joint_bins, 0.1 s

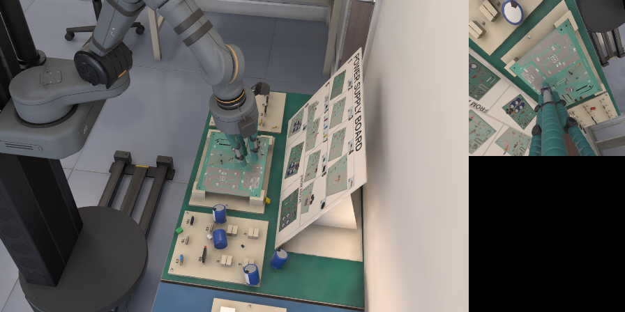R joints -23 44 21 115 4 44 41, 558 -21 869, 17 11 -98, -98 -8 -18, 20. Torso joints 669. Base. Camera 655 -861 1775, -10 67 -73, 99 15 0

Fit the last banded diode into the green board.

126 122 133 117 113 140 145 36 128 128 128 128
